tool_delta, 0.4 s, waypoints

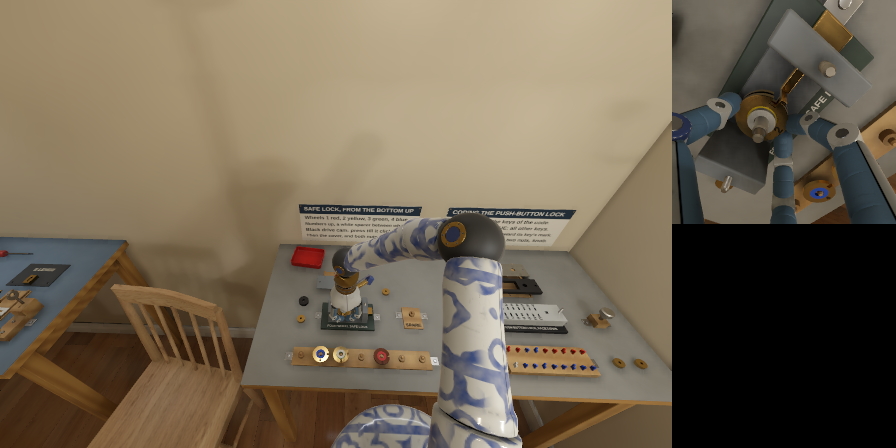R 28 767 471, 0 100 1, 8 1 -100, 31, tips 0 -50 147, 8 5 146, -10 5 145. Base. Camera 805, 0 64 77, 100 0 0

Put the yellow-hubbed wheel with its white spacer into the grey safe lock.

R500500500500500500501t500492500i503501500m497501500 B500500500
